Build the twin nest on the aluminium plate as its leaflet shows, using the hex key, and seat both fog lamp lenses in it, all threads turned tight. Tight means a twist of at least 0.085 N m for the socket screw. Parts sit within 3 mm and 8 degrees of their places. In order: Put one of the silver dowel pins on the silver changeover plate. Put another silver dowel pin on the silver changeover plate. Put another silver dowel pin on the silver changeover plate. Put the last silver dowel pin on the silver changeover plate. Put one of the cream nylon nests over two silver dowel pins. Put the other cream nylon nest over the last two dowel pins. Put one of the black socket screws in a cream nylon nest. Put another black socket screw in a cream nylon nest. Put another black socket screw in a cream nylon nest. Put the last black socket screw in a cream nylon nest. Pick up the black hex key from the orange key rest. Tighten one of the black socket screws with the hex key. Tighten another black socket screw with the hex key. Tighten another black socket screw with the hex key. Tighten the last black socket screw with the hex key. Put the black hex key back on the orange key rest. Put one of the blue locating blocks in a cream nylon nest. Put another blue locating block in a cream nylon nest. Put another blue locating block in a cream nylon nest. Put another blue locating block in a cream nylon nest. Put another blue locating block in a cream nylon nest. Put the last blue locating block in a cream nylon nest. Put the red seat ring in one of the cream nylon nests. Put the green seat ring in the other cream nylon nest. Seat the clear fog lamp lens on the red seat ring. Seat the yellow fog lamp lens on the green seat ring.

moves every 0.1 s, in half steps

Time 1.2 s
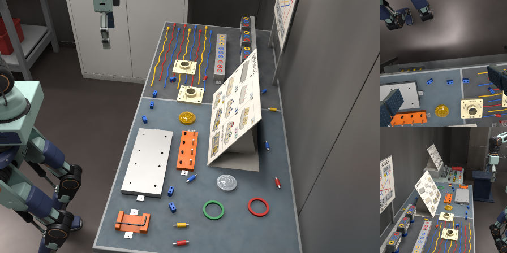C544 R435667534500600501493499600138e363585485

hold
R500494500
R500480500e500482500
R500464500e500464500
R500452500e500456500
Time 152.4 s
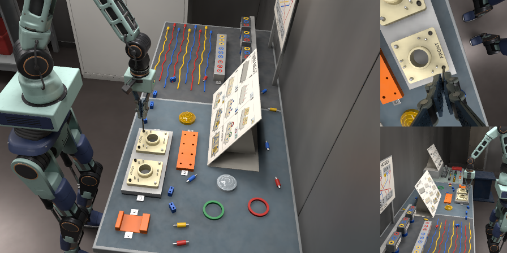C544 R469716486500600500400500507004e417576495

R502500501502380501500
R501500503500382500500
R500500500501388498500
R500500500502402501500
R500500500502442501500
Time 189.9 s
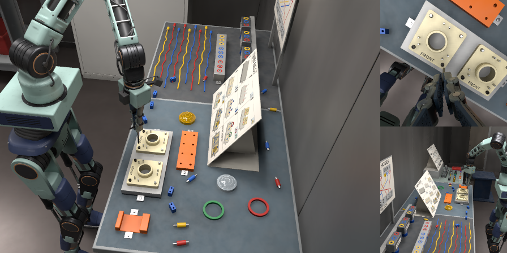C544 R467711463500600500574500433004e430596530

R500486488500384500500e474448447
R499488486499382502500
R497490485499382502500
R499492486502382501500
R499496486502384501500e478464436
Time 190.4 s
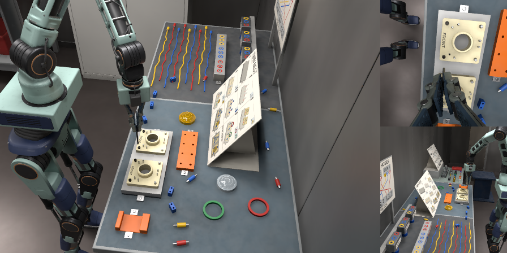C544 R467707460500600500593500537004e423583513

R498496483500384500500e479472443
R497498485500382500500e479474443
R496498486502384501500e484480446
R499500486502382501500e486484451
R499500486500380500500e488488455
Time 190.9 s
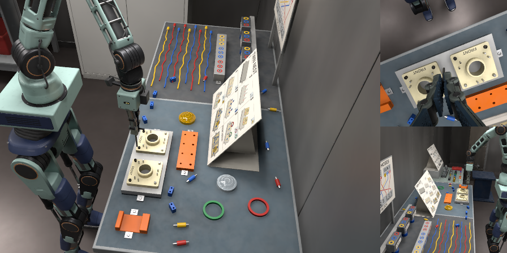C544 R466707456500600501510499600004e418577497

R499502486500382500500e490490460
R499504486500384500500e494494465
R499506486500382500500e497496469
R499506486500384500500e498498471
R498510487500382500500e501500473
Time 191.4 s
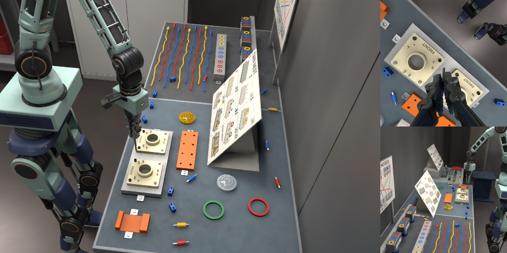C544 R466708452500600500415500553004e417575488

R498512487502382501500e506502473
R500514488502392501500e506502476
R499516490500402500500e507504479
R497516494500420500500e507502483
R497516496500438500500e508504486
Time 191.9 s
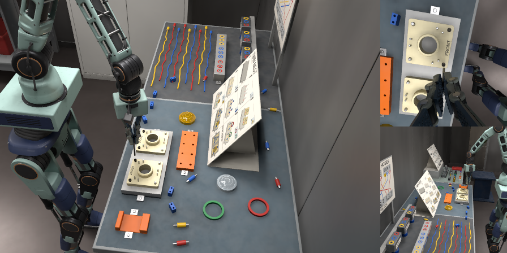C544 R465712449500600500408500462004e419576482

R499516497501460498500e510506490
R501516498501478498500
R501510498
R500504500500498500500
hold
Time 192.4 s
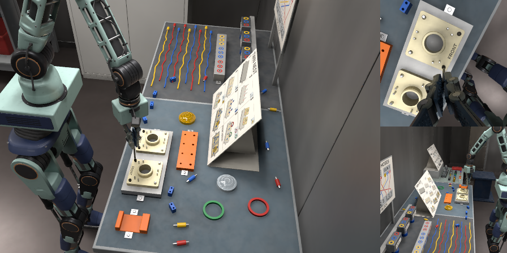C544 R465715448500600500417500444004e421577480

hold
R500502500
R501502498
R501504498
R500506500
R500510500e504502489
